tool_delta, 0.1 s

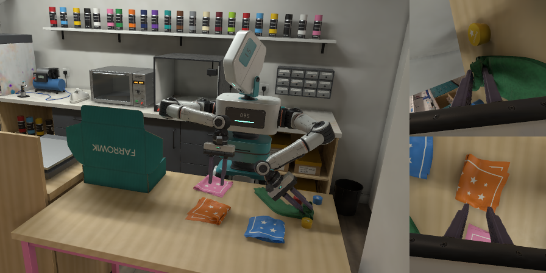R 74 636 1296, -5 98 -21, -97 0 26, 41. L 461 715 1229, 77 61 -22, -59 79 16, 22. Base. Camera 747, 1 32 95, 100 -4 0

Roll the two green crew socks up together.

R500500500 L500500497499500500500 B500500500
